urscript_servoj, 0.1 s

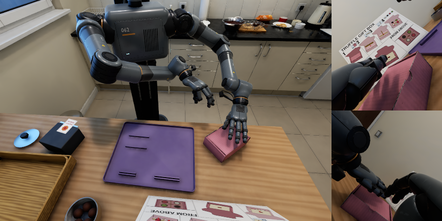R joints 85 10 -103 109 8 -91 118, 428 222 987, 48 15 -86, 82 27 51, 83, tips 17 -3 124, 28 97 125, 6 97 125, -13 40 67. L joints -2 63 -15 110 77 -23 -24, 576 310 901, 39 -21 -90, -74 51 -44, 26, tips 58 -103 74, 33 -141 98, 6 -150 104, -22 -144 97. Torso joints 692. Camera 884 -88 1481, -66 18 -73, 27 96 -1
servoj([1.4856, 0.1705, -1.7964, 1.8992, 0.1435, -1.5876, 2.0520]) # right
rq_move(35) # right
set_thumb([0.017, -0.003, 0.124]) # right
set_index([0.028, 0.097, 0.125]) # right
set_middle([0.006, 0.097, 0.125]) # right
set_ring([-0.013, 0.040, 0.067]) # right
servoj([-0.0356, 1.0914, -0.2569, 1.9203, 1.3374, -0.4037, -0.4111]) # left
rq_move(186) # left
set_thumb([0.058, -0.103, 0.074]) # left
set_index([0.033, -0.141, 0.098]) # left
set_middle([0.006, -0.150, 0.104]) # left
set_ring([-0.022, -0.144, 0.097]) # left
set_torso([0.692])

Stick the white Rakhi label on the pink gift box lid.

servoj([1.4807, 0.1648, -1.8093, 1.8909, 0.1371, -1.5847, 2.0605]) # right
rq_move(34) # right
set_ring([-0.013, 0.040, 0.066]) # right
servoj([-0.0324, 1.0837, -0.2648, 1.9108, 1.3398, -0.3993, -0.4240]) # left
rq_move(181) # left
set_thumb([0.057, -0.104, 0.074]) # left
set_index([0.033, -0.142, 0.097]) # left
set_middle([0.006, -0.152, 0.102]) # left
set_torso([0.717])
